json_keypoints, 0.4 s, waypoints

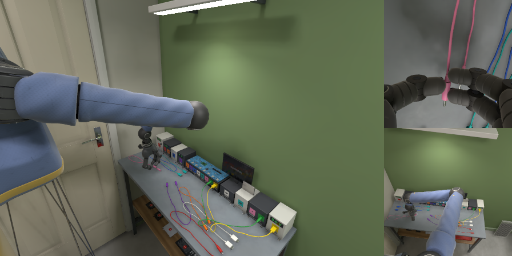R 668 1 56, 18 3 -98, 97 15 18, 2, tips 0 -15 158, 15 9 160, -15 10 160. Base. Camera 37 -882 814, 69 60 -41, 66 -75 1
{"arm": {"points": [646.5, -2.8, 174.4, 657.5, -0.8, 54.4, 678.6, 2.5, 58.3], "thumb": [0.0, -14.6, 158.4], "index": [15.2, 9.0, 159.9], "middle": [-15.2, 10.2, 160.3]}, "base": [0.0, 0.0, 0.000]}

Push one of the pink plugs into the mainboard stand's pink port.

{"arm": {"points": [667.8, -47.7, 232.2, 666.1, -48.4, 111.8, 683.8, -39.1, 113.1], "thumb": [0.0, -2.6, 150.5], "index": [15.2, 0.0, 155.0], "middle": [-15.2, -0.9, 154.5]}, "base": [-0.1, 0.0, 0.000]}
